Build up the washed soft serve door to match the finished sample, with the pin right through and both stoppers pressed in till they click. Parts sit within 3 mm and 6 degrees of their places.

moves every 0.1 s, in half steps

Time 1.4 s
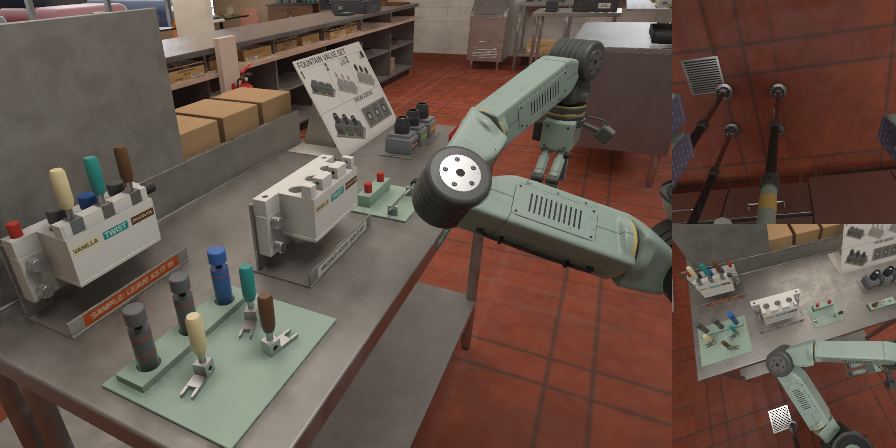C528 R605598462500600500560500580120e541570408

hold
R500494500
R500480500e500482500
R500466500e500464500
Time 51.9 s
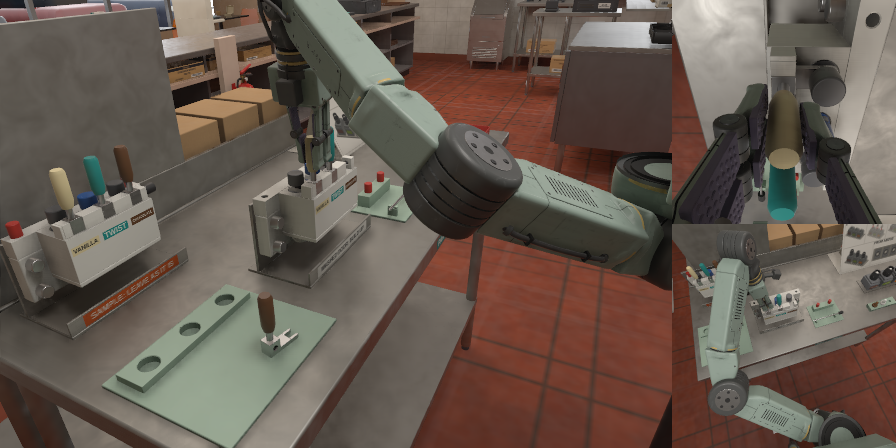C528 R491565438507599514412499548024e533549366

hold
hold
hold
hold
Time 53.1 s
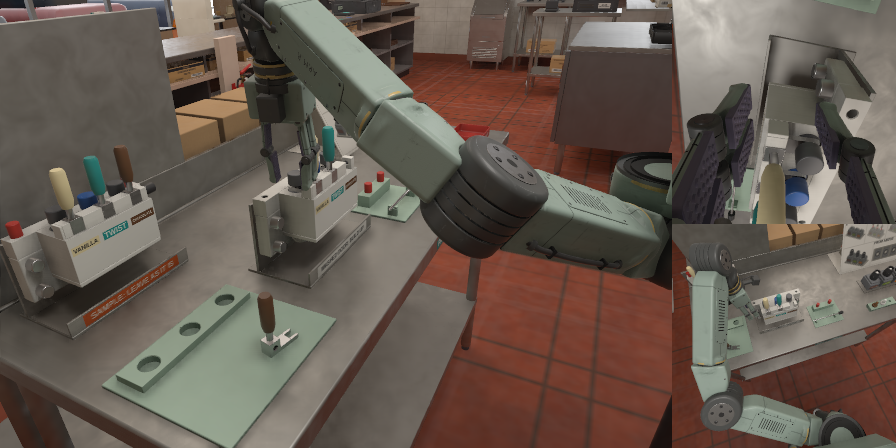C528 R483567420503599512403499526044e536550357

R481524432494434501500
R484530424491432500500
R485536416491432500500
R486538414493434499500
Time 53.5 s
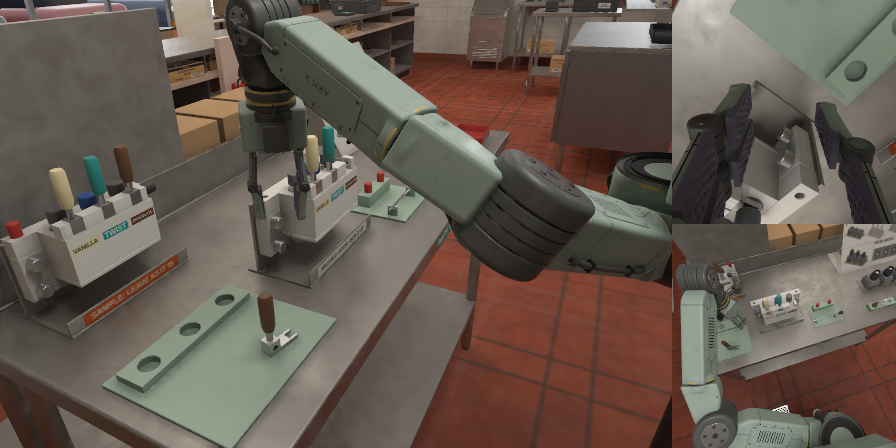C528 R479574404498600507403499477044e542550347

R484540410494434496500
R483542413494434496500
R486538423494442496500
R487530435494450496500
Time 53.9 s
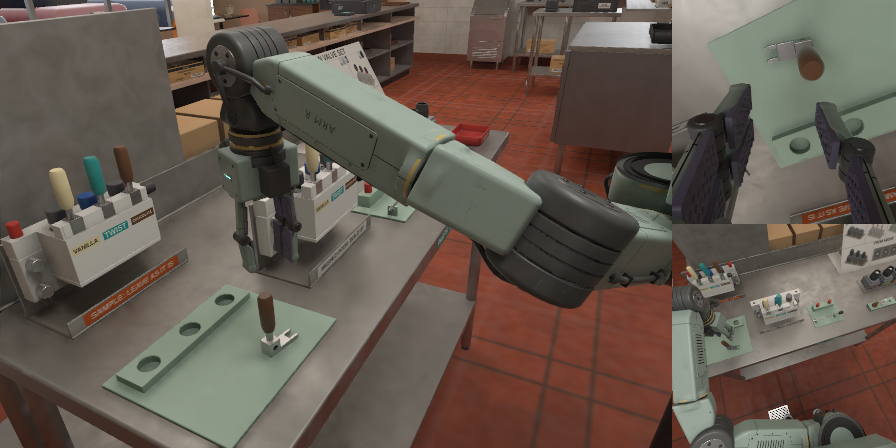C528 R476582386499600502423500437044e547552339

R491522453496464497500
R494516469497476499500
R497508484498486501500
hold
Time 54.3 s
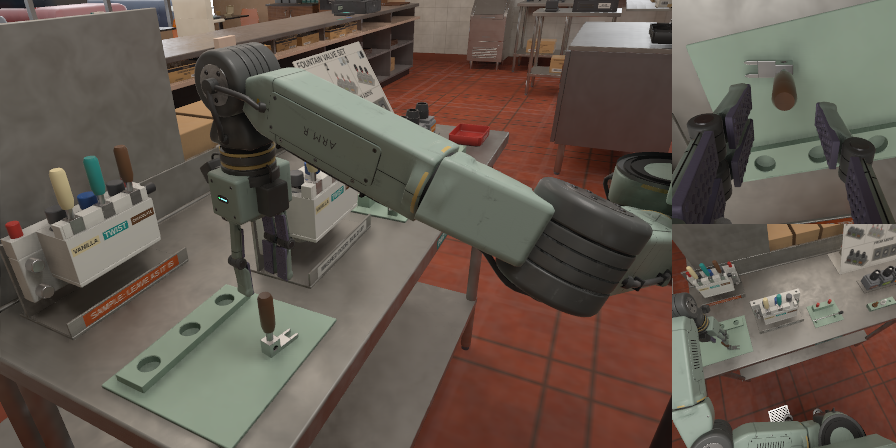C528 R475585381499600500434500425044e549552337

R500500500
hold
hold
R500510500
R500524500
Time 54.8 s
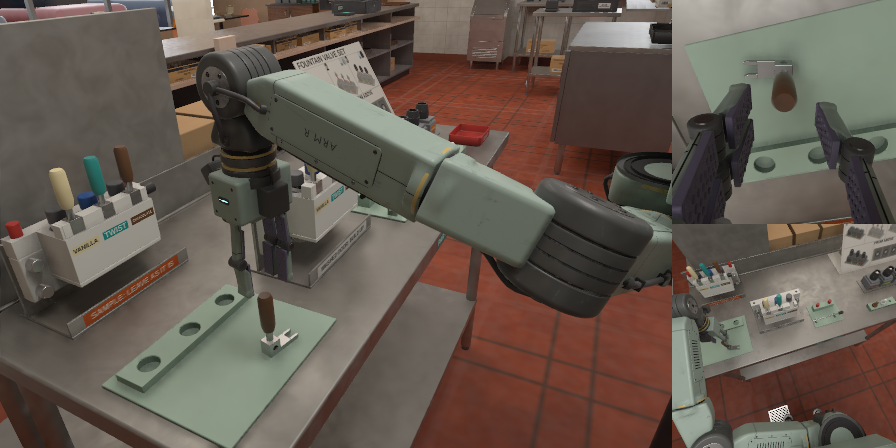C528 R475586381499600500434499425044e549552336

R501546497
R501558497
R500558500501500497500
R500548500501500497464
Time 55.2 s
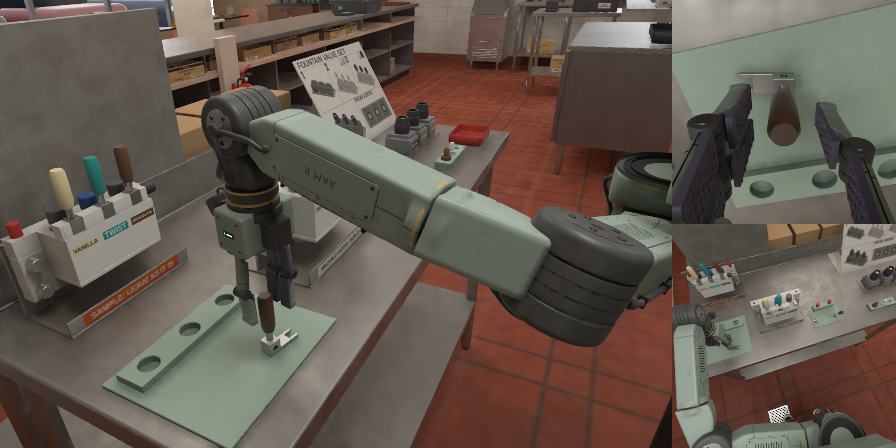C528 R475598380500600500434500425044e549558334

R500532500
R500518500
R500508500
hold
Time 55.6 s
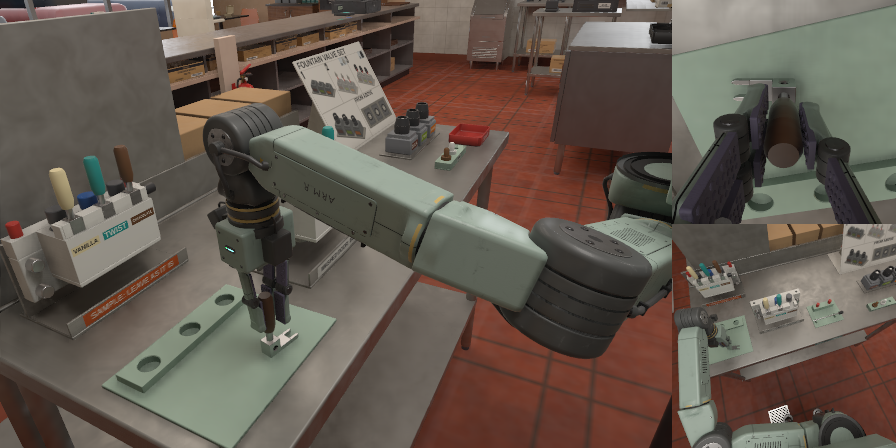C528 R475601380500600500434500425020e549560333

R500500500
hold
hold
R500498500
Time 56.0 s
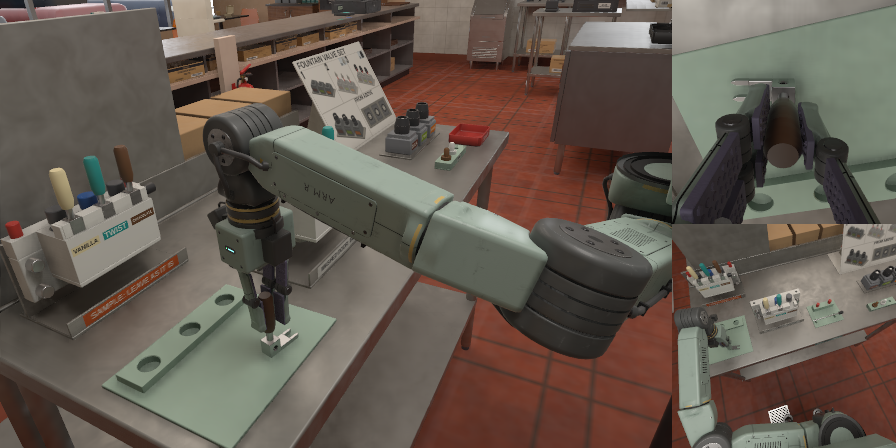C528 R475601380500600500434500425019e549560333

R500492500
R500482500
R500468500
R500462500
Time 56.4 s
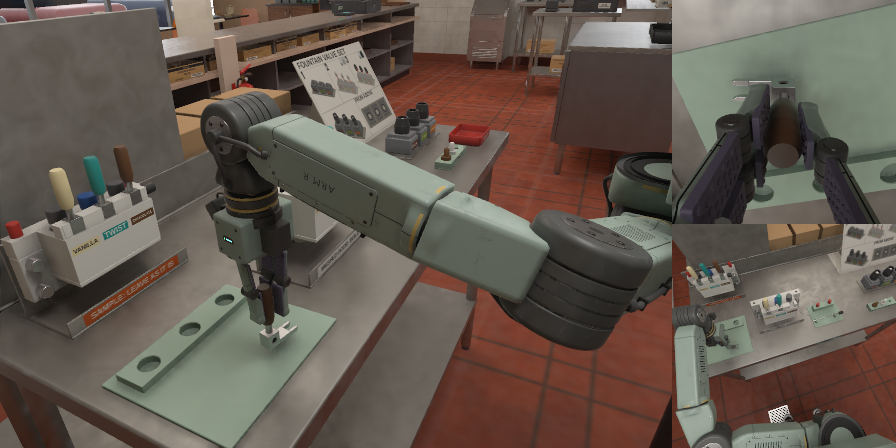C528 R475597380500600500434500425019e549558333

R500466500
R500476500
R500488500
R500494500
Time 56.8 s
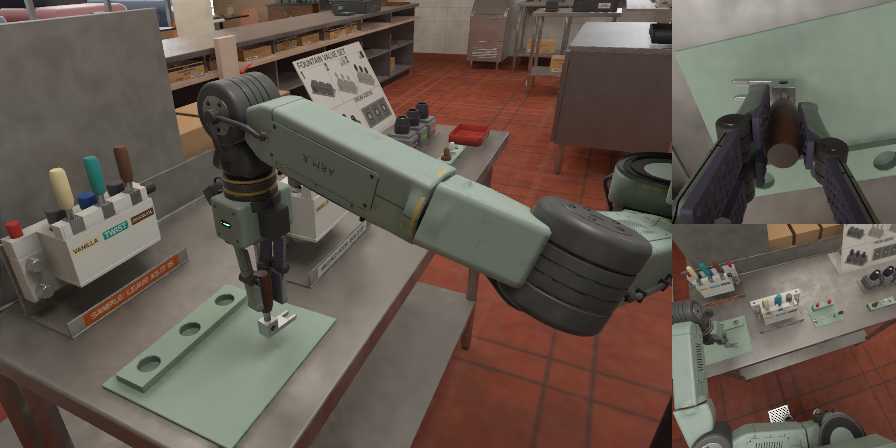C528 R475593380500600500434500425019e549556335

hold
hold
R506496508500494500500
R516492519500484500500
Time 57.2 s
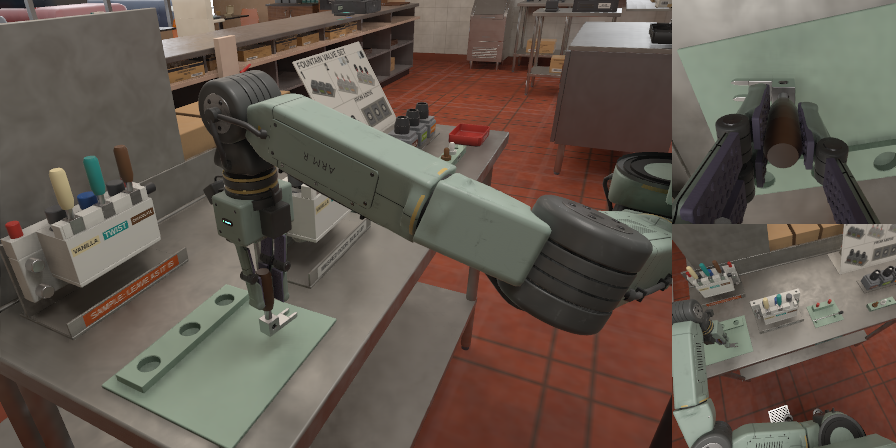C528 R475592381500600500436500423019e549555335

R526486536500470500500
R537480551500458500500
R549472567500448500500
R559468578500438500500e501478513
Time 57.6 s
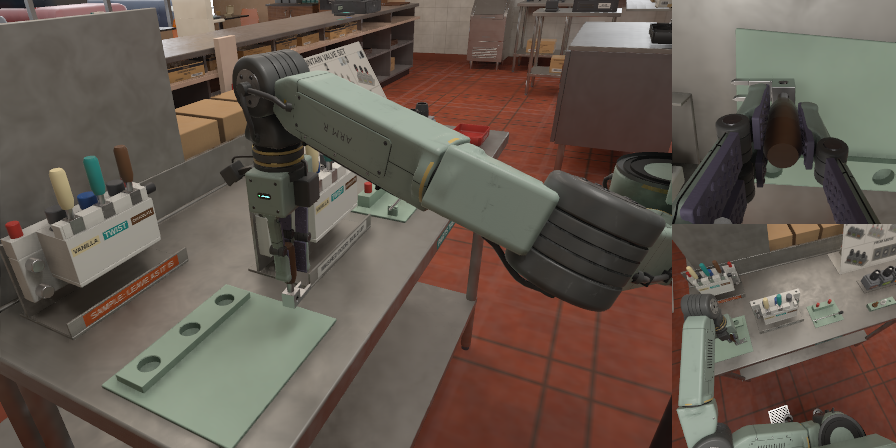C528 R484587393500600500464500407019e551550336

R567466586502434499500e492490515
R566466584502436499500e487494519
R567466581501440497500e485488525
R570466584501442497500e479492530
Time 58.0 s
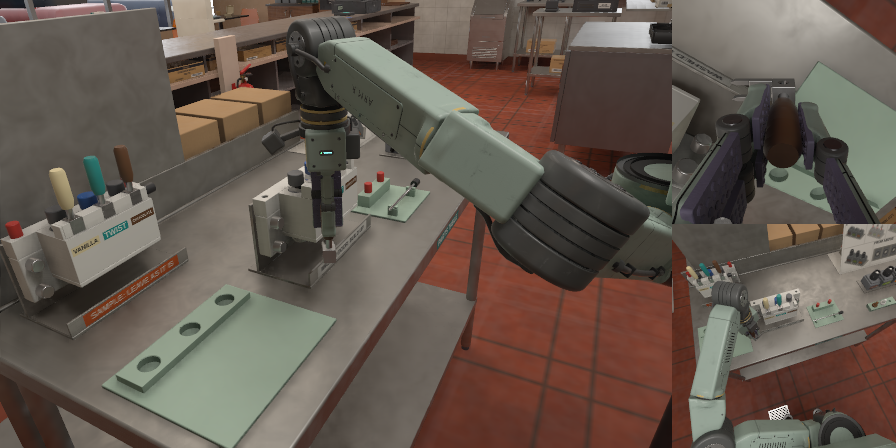C528 R499580411500600500509500400019e549548340

R570468582502446499500e480488532
R570468582500448500500e482482537
R565468587501448497500e476482549
R557466593501444497500e474476561
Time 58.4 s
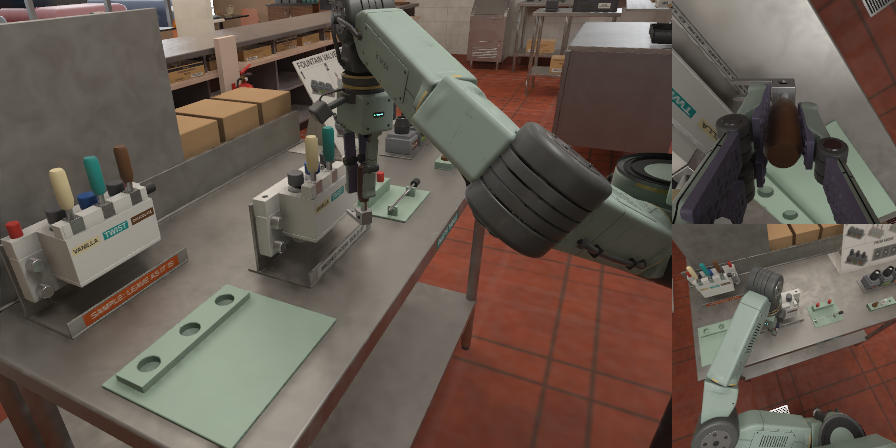C528 R513574429500600500546500411019e545544348

R542466595502438499500e480462569
R531466594500438500500e479468576
R521470587502442499500e484472574
R511474575502450499500e486480564
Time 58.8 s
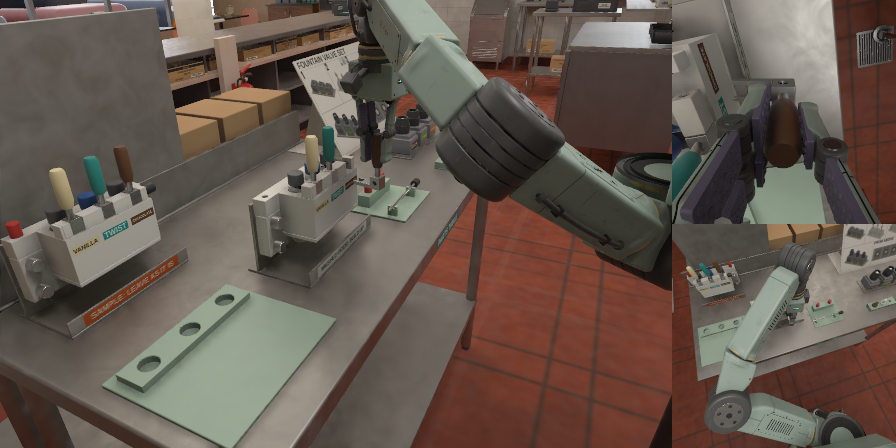C528 R519567447500600500579500439019e540538364

R504480551503464501500e487492548
R501488530501478502500e488502530
R500496513e493504514
R500498504
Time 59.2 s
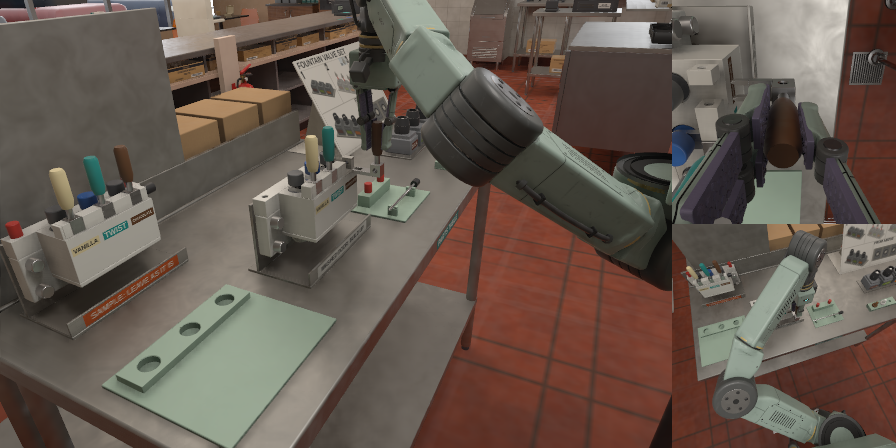C528 R519565453500600500587500450019e538537371

hold
hold
R493498503500498500500
R484498508
R476500514
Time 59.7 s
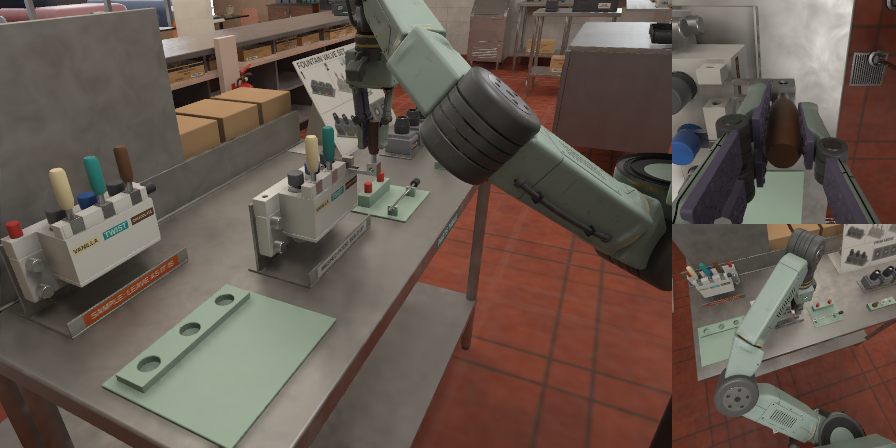C528 R517565454500600500587500451019e538537372

R472500515
R466500518
R463500520
R461500521
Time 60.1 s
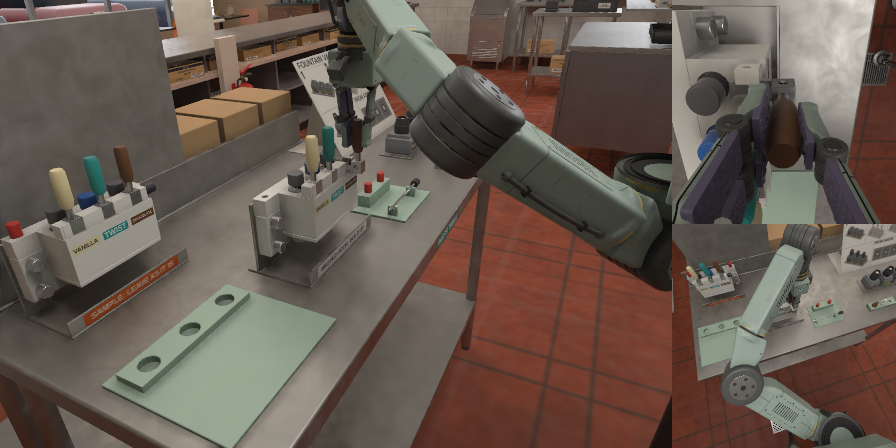C528 R510565458500600500587500451019e536537378

R461500521
R470502516
R483504510
R493502503
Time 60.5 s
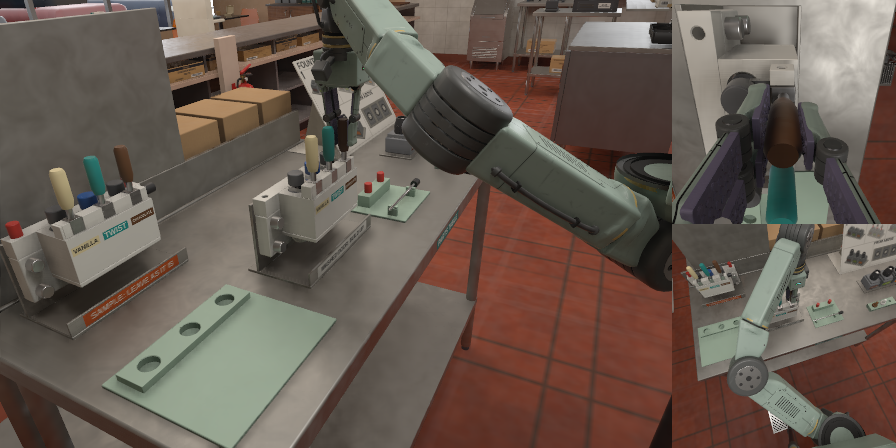C528 R505565462500600500587500451019e535538383

hold
hold
R500500500500500500525
hold
hold
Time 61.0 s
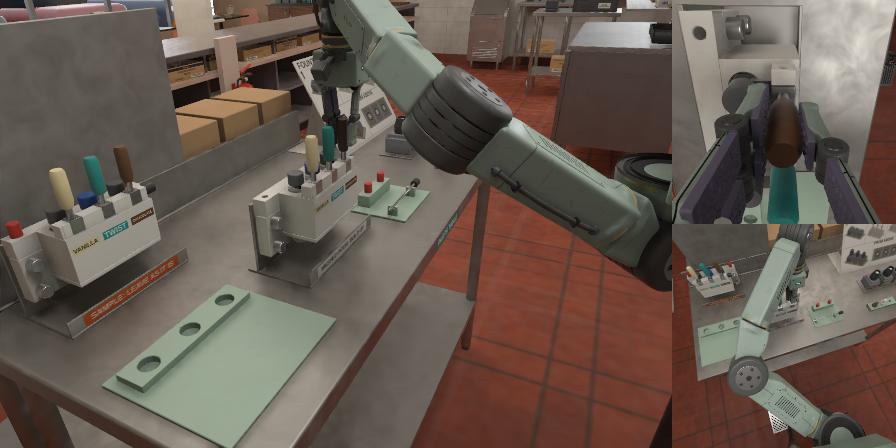C528 R504565462500600500587500451023e535538383

hold
hold
hold
R501500502
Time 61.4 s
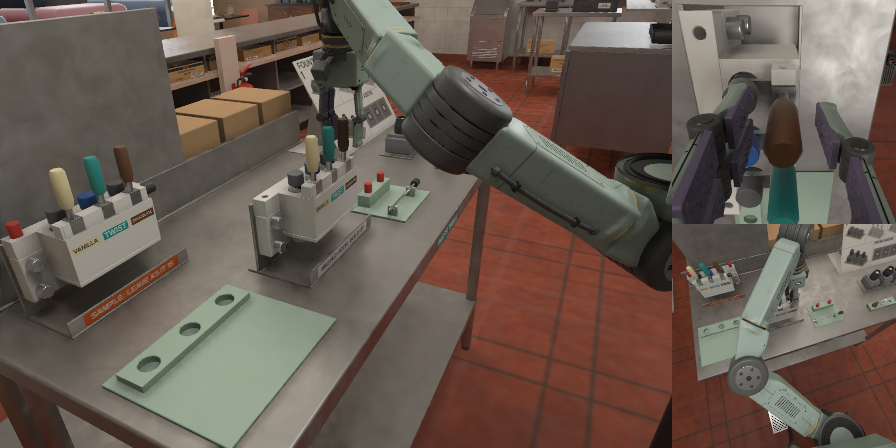C528 R504565462500600500587500451044e535538383

R506500513
R514500524
R525502544
R535504561500500500492
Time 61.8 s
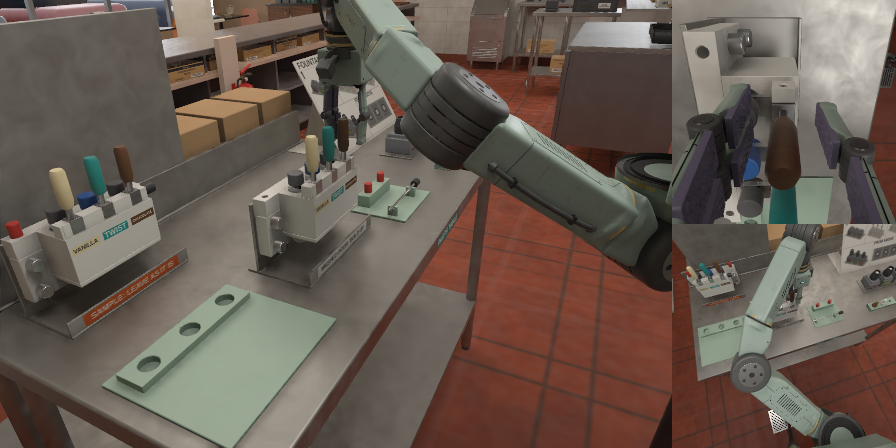C528 R507565466500600500587500451044e535537387

R547516571498500501500
R553530575e495506551
R558544572498500501500e493512550
R562550575498500501500e494512554
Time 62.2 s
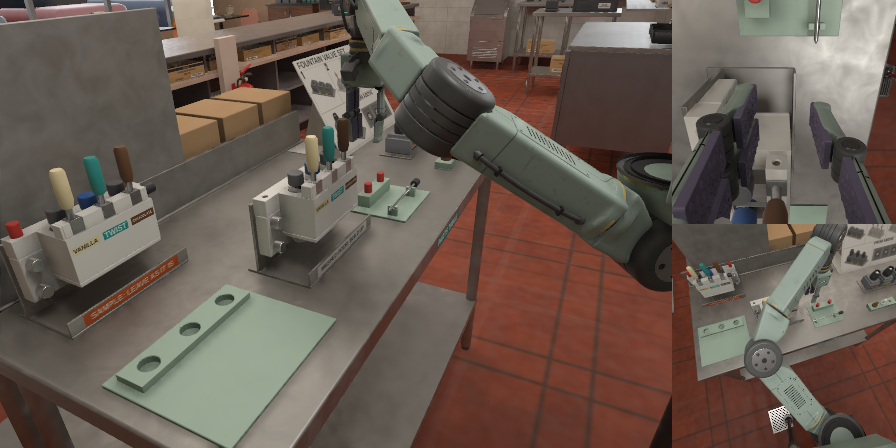C528 R518571482499600499587500451036e534538398

R564554574499500503500e498510556
R564556574499500503500e500512562
R563558572496500502500e504516565
R565558573496500502500e507516572
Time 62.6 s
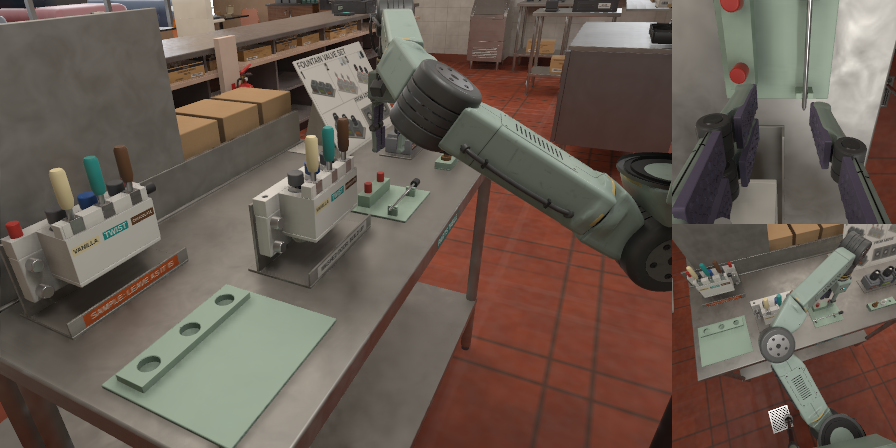C528 R532583497498600496587500451036e534541411

R564556574496500502500e510518573
R563556572e513520574
R557552566499500503500e515522570
R550546558497498504500
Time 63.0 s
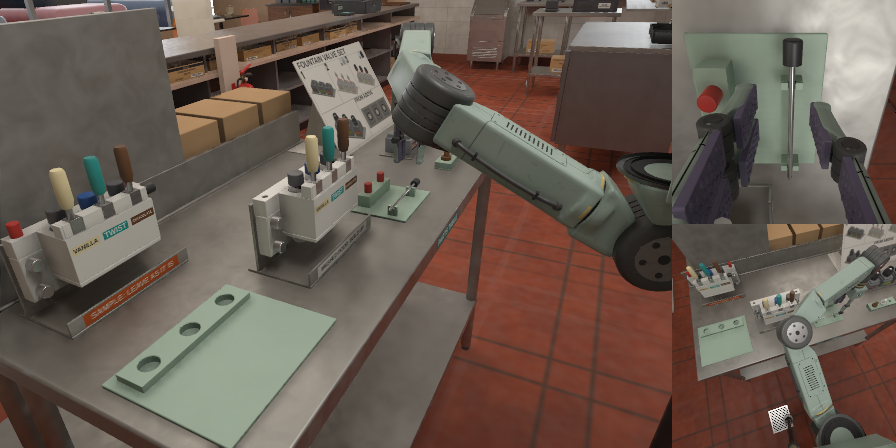C528 R545595512496600493587500451036e537545427

R536532543
R524522528500500500500
R510510511
hold
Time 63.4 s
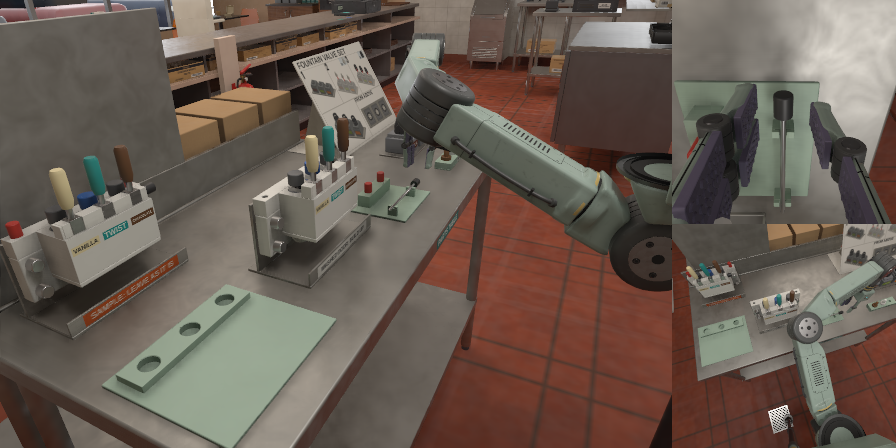C528 R550600519496600492588500452036e540547435

R500500500
hold
R500502500
R500514500
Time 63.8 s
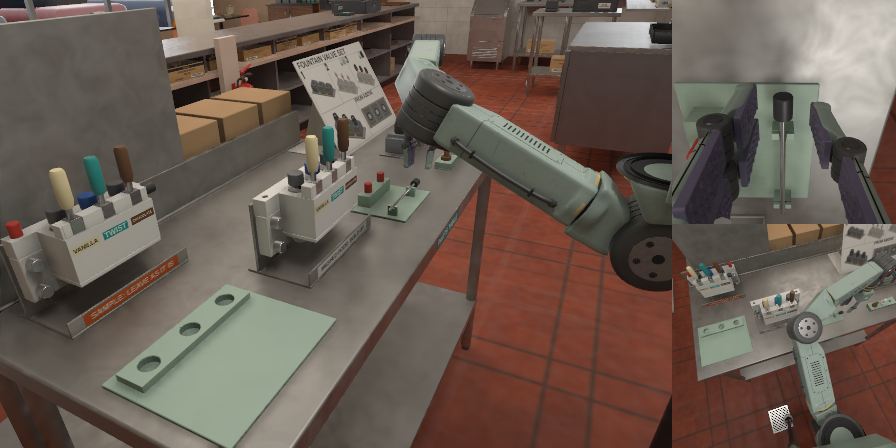C528 R551600519496600492588500452036e539547434

R499528498
R497542499
R496550497500500500471
R499540498
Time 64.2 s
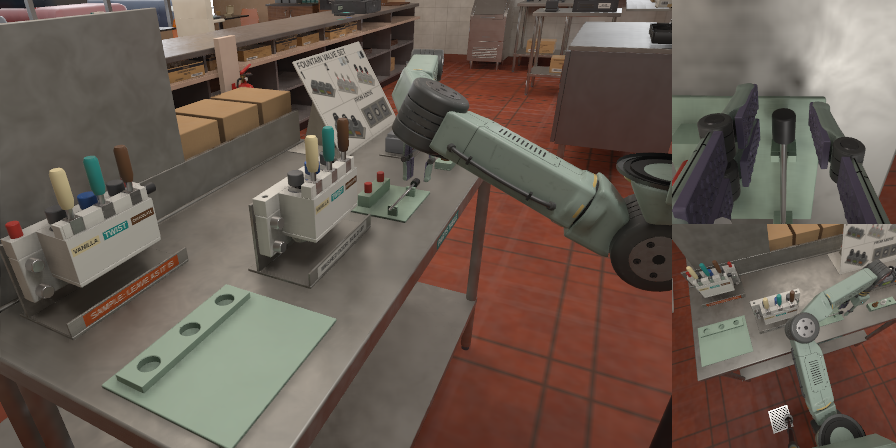C528 R550609518496600492588500452032e538550434

R499524498
hold
hold
hold
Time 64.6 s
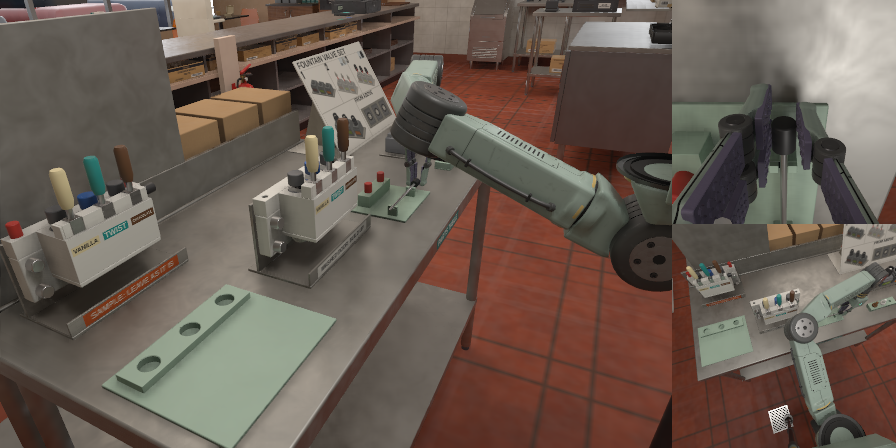C528 R550611518496600492587500452016e537552434

hold
hold
hold
R500494500
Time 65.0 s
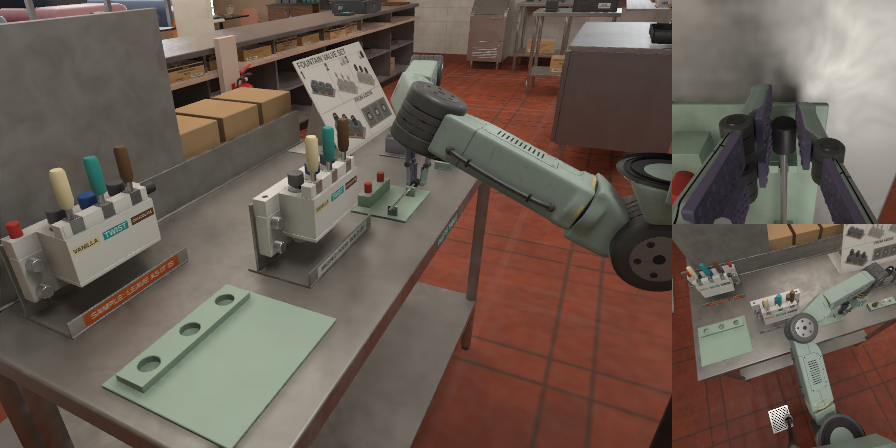C528 R550611518496600493587500451016e537552434

R500486500
R500474500
R500466500
R500470500
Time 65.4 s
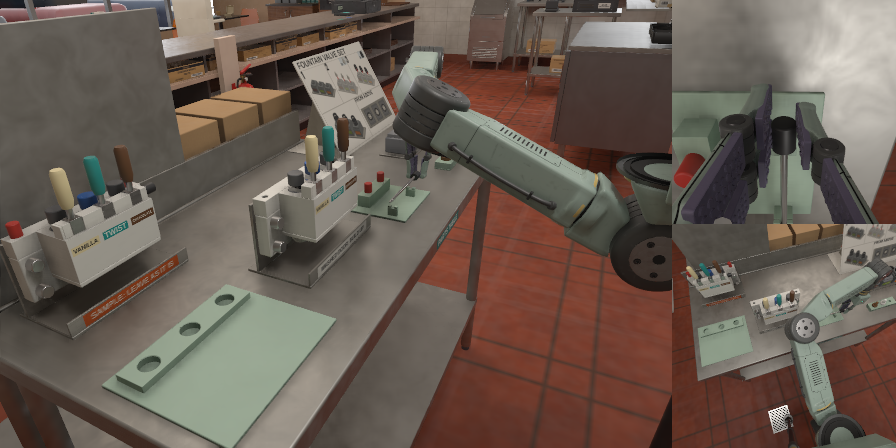C528 R550606518496600493587500452016e538550434

R500480500
R500490500
hold
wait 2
R494492496
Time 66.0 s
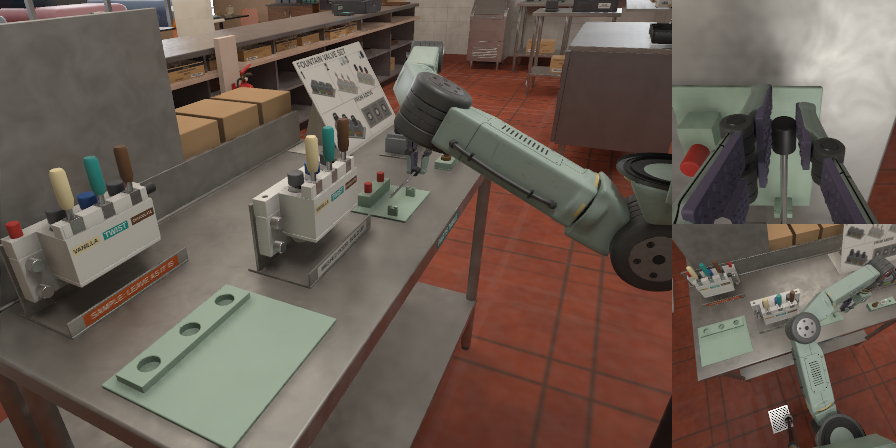C528 R550604518496600493587500452016e538548434

R485480492
R470460483
R458444478
R449430471
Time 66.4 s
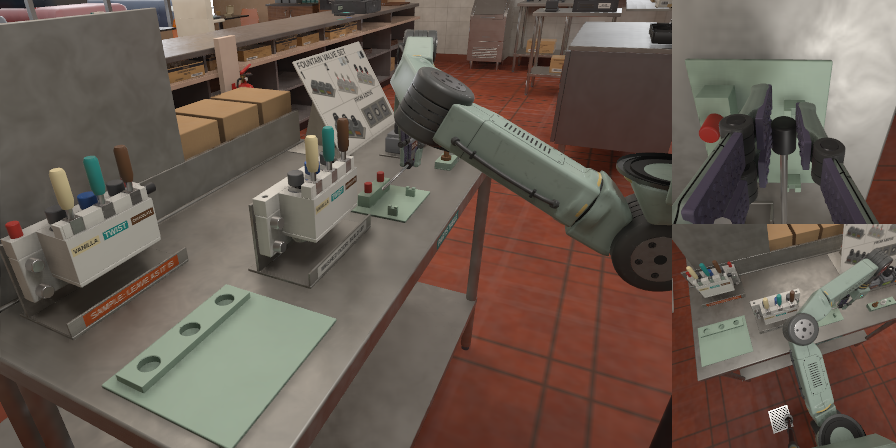C528 R544596515496600493587500452016e538546430

R443424467
R446430470500502500500
R450436475
R465456481
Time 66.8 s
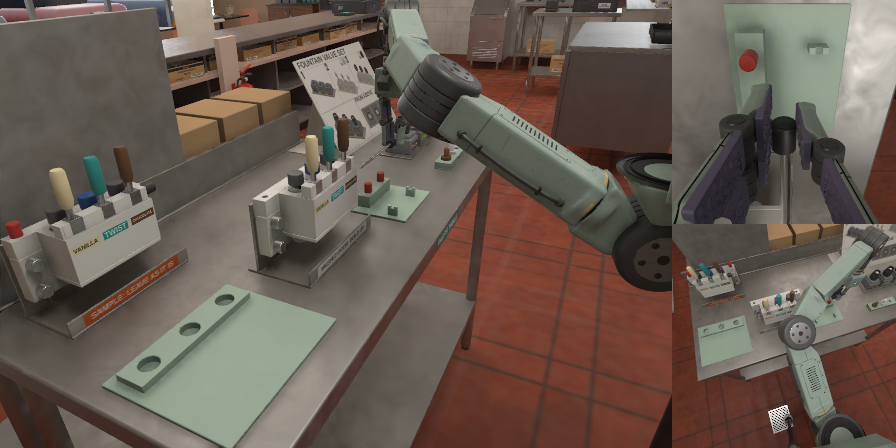C528 R533581509496600493587500451016e539540425

R479472488
R491488495
hold
hold
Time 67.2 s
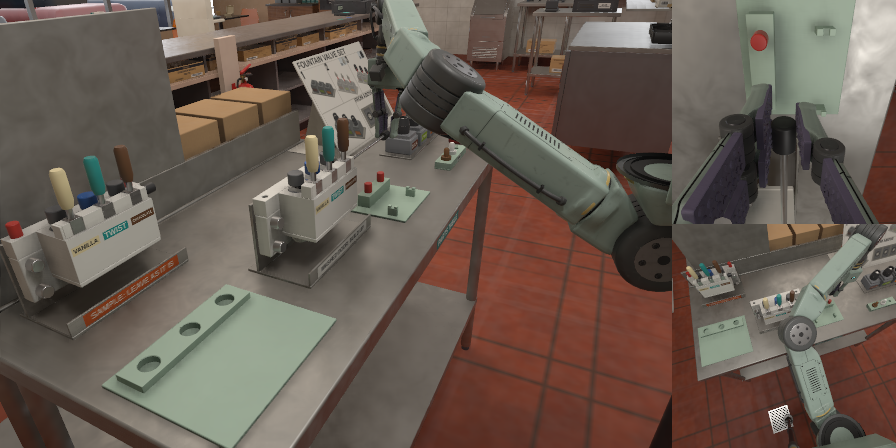C528 R530577507496600493587500451016e539539424

hold
R497500493500502500500
R491500486
R489500481
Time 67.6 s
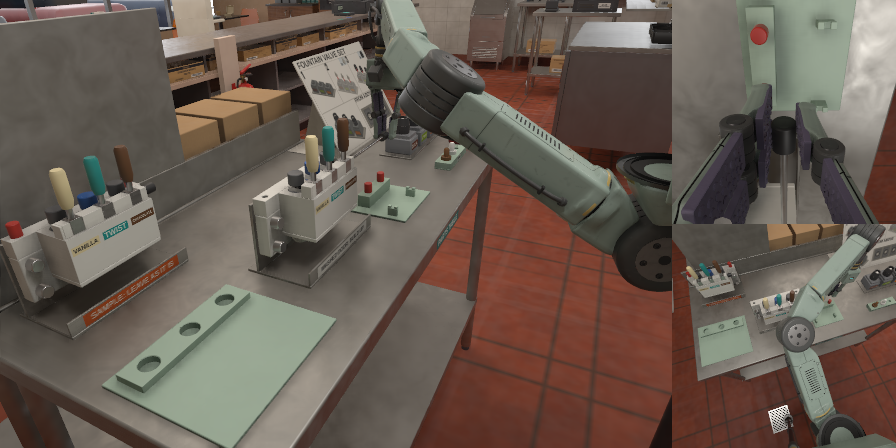C528 R529577506496600493587500450016e539539423

R489500481
R485498474
R483498468
R477500460
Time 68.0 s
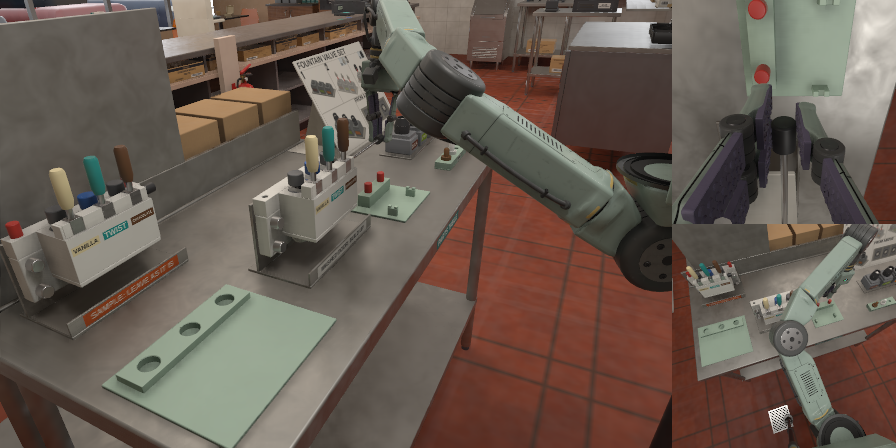C528 R526577500496600493587500450016e537538418

R475500456
R474500455
R477500456
R477500456e488506461
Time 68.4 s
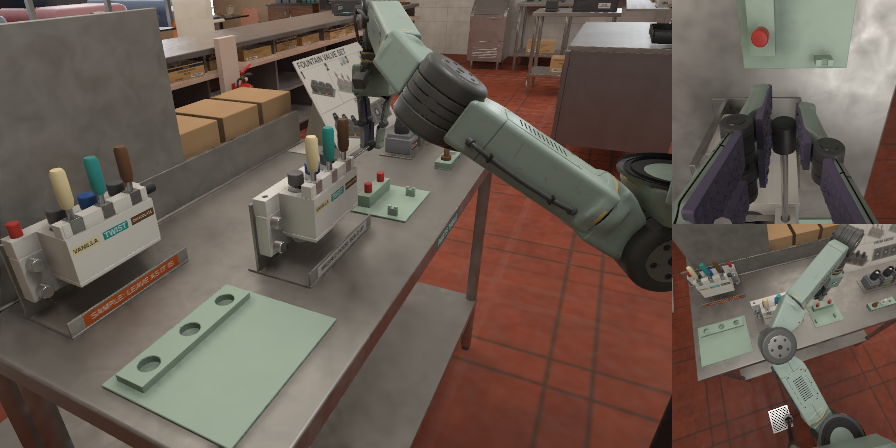C528 R520577490496600493587500450016e535538408

R476500454
R474500455
R474498455
R475500456
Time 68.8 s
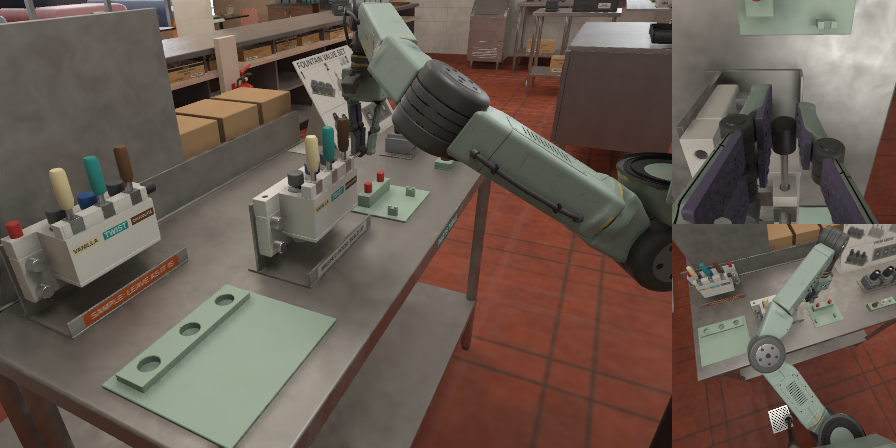C528 R515577481496600493587500450016e534539400

R475500456
R478500462
R484500470
R488500479
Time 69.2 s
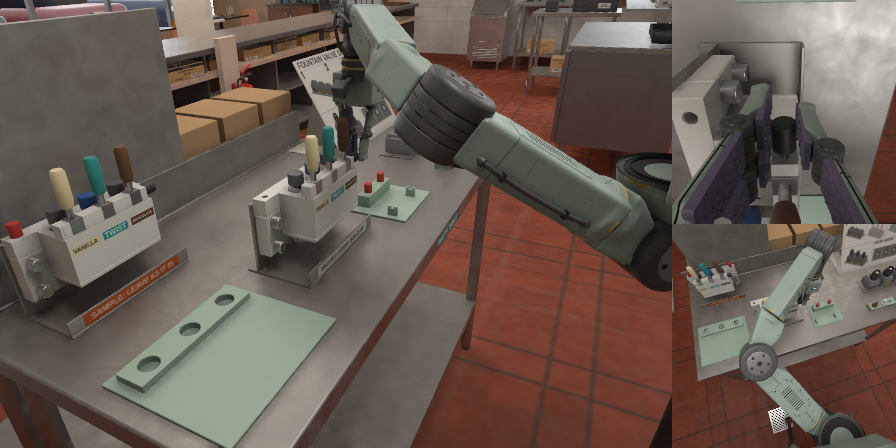C528 R511577473496600493587500450016e533539393

R493500486
R497500493
hold
hold
R499500498500500500520
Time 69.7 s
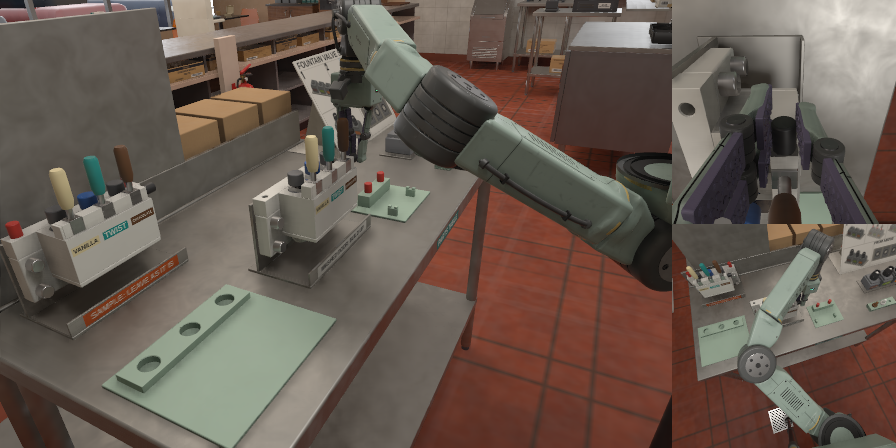C528 R510577472496600493587500450016e533539391

hold
hold
hold
hold
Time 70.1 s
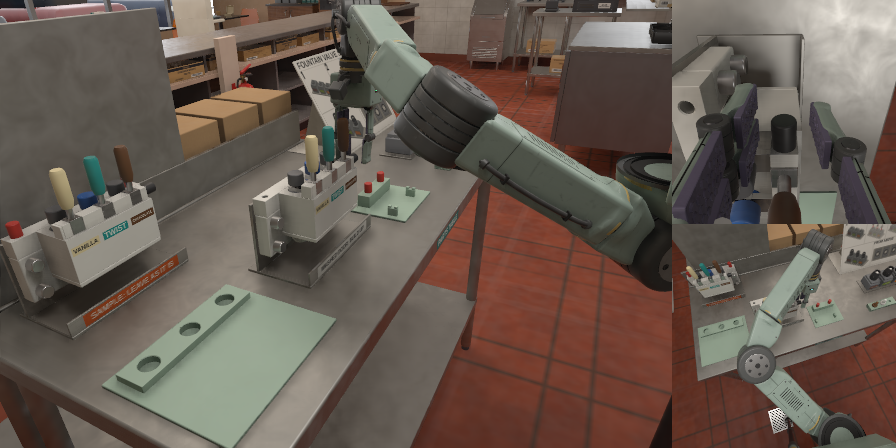C528 R510577472496600493587500450036e533539391

hold
R503500505
R507500514
R515500528
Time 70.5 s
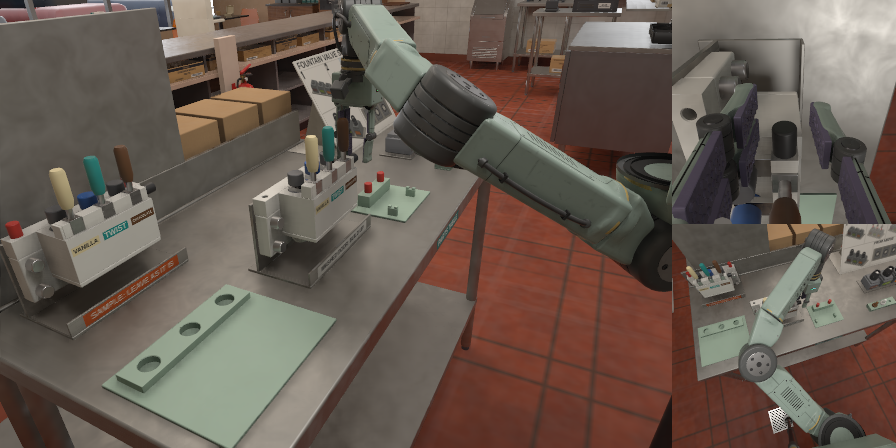C528 R511577474496600493587500450036e533539392

R525500544
R529506557498500501505
R529518566
R523536567498500501500
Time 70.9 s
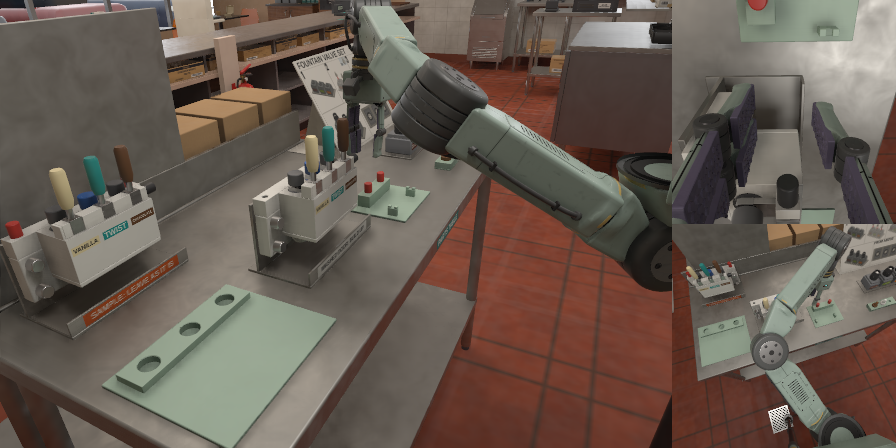C528 R517580486496600492587500450041e534539402

R516554572496498502500
R512560567497498504497
R509558562497498504500
R506542546497500504500
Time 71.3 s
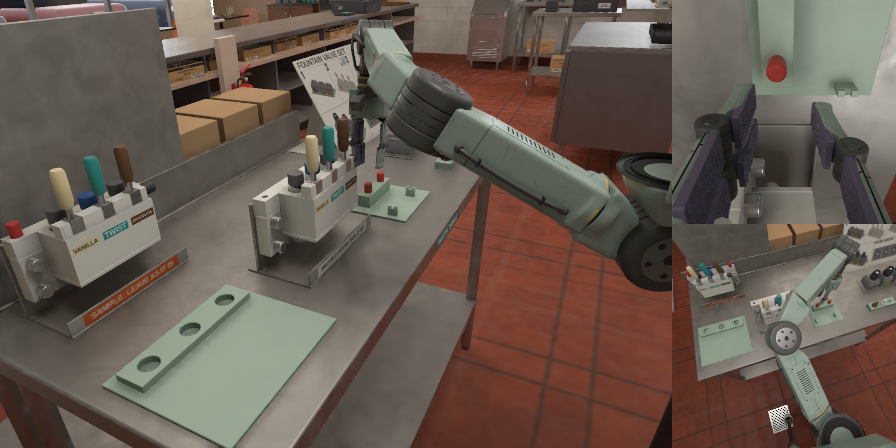C528 R519592499494599489587499451038e534544416

R506528531
R502516514499500503500
R501506506
hold
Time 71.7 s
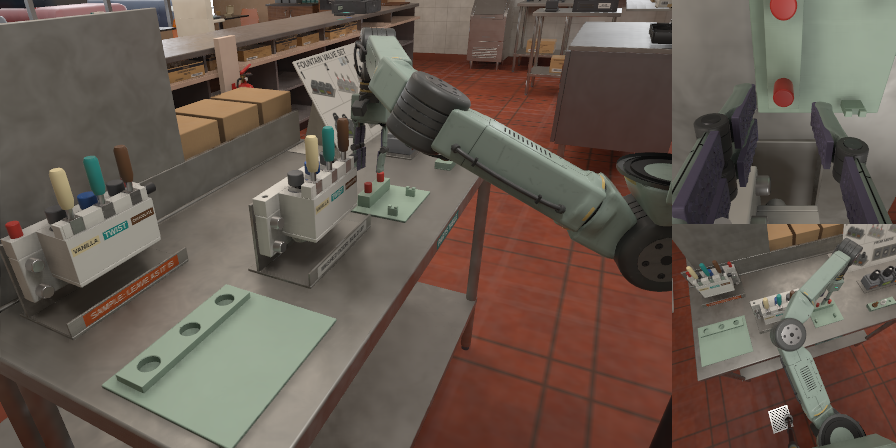C528 R520595503493599487587500451038e534546421

hold
hold
R499508498
R498518496
R497532495
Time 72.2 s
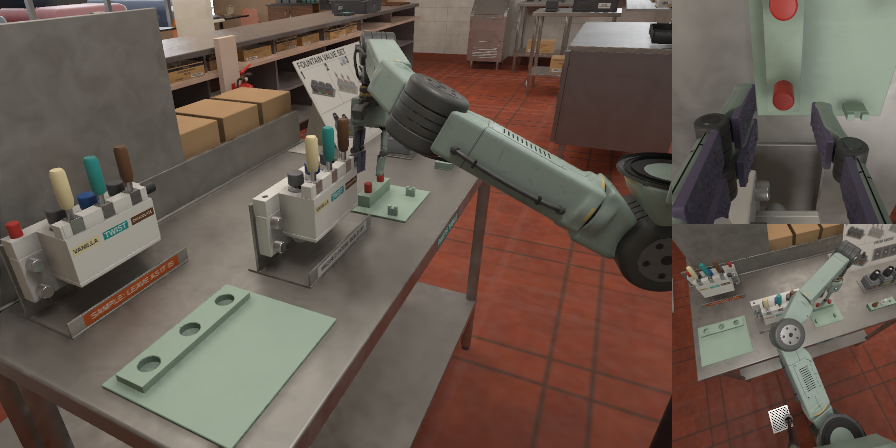C528 R520597502493599488587500451038e534546420

R497542495
R497540495
R498530496501500497469
R498520496
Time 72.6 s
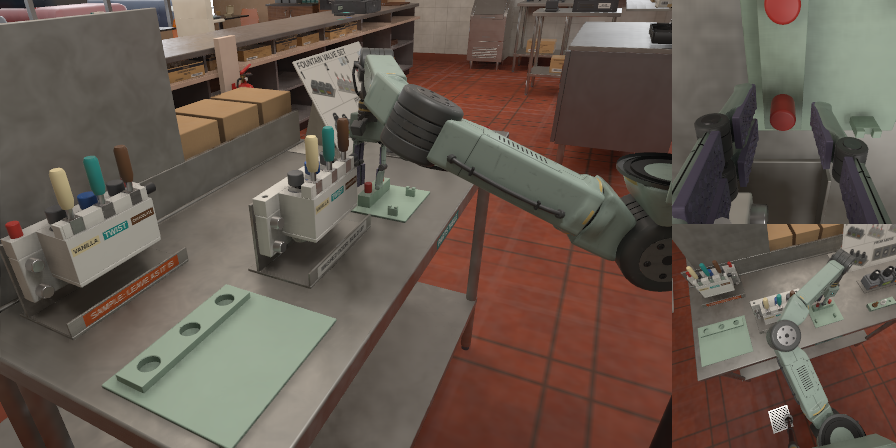C528 R519605501494599488587499451035e532549419

R497512499
hold
R500502500
hold
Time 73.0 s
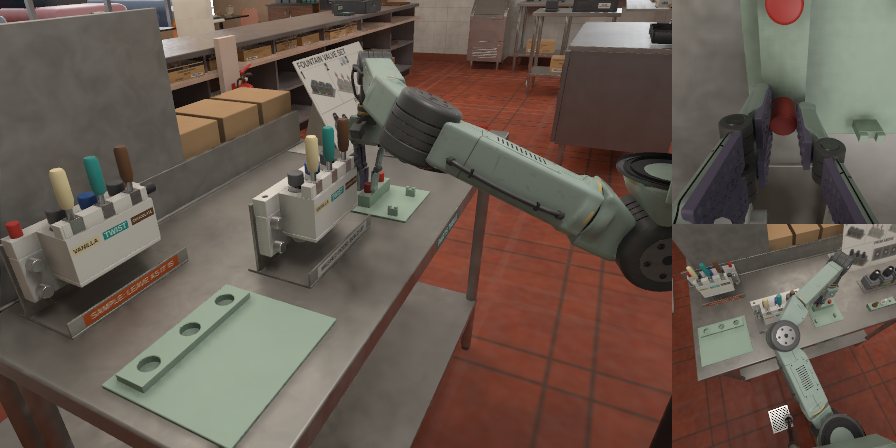C528 R519606501494599488587499451016e531550418

hold
hold
R500498500
R500494500
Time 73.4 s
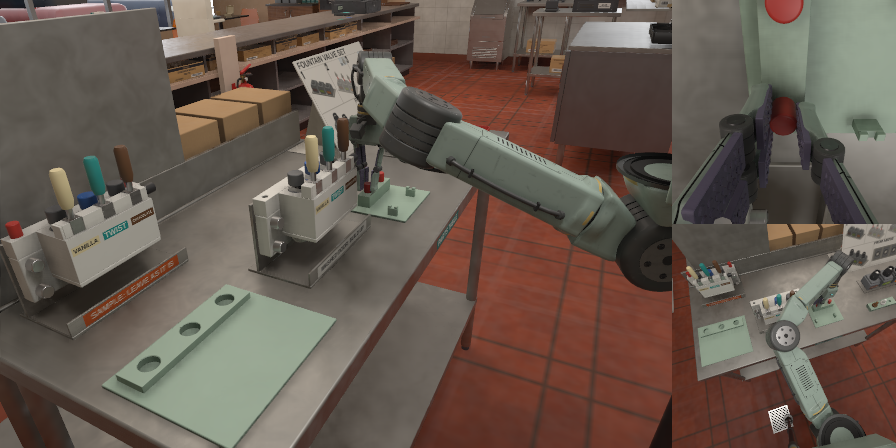C528 R519606501494599488587499451016e531550418

R500486500
R500472500
R500464500
R500468500
